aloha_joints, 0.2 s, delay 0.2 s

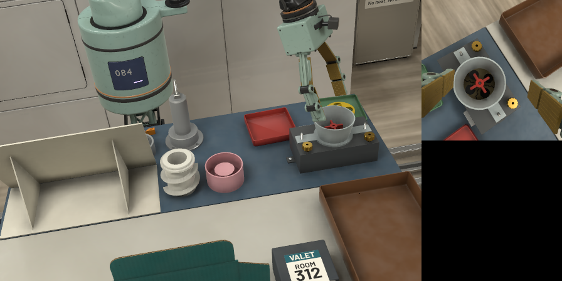R joints -40 38 110 -1 11 -11, 685 545 186, 29 24 -93, 76 -64 7, 130. Torso joints 157. Camera 1817 169 1037, -78 4 -63, 13 99 -10
[-0.694, 0.659, 1.912, -0.009, 0.185, -0.184, 0.74, 0.157]

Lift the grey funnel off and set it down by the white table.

[-0.715, 0.708, 1.996, 0.004, -0.053, -0.011, 0.74, 0.156]
